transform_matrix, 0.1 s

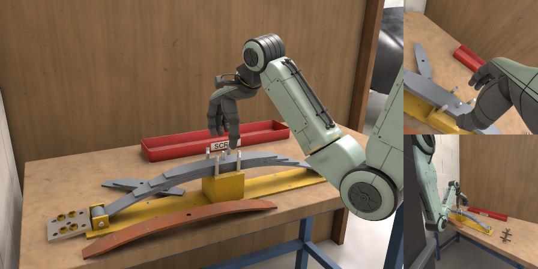R 535 -97 183, 2 0 -100, 86 -51 2, 74, tips 19 10 149, 27 102 150, 6 102 150, -16 105 145. Base. Camera 85 653 516, 53 -77 -35, -82 -57 0
matrix: 0.512 0.859 0.020 0.535 0.859 -0.512 -0.001 -0.097 0.009 0.018 -1.000 0.183; gripper: 0.074; thumb: 0.019 0.010 0.149; index: 0.027 0.102 0.150; middle: 0.006 0.102 0.150; ring: -0.016 0.105 0.145
base: 0.000 0.000 0.000

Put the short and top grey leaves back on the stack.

matrix: 0.512 0.859 0.020 0.536 0.859 -0.512 -0.001 -0.097 0.009 0.018 -1.000 0.182; index: 0.027 0.103 0.150; ring: -0.016 0.103 0.145
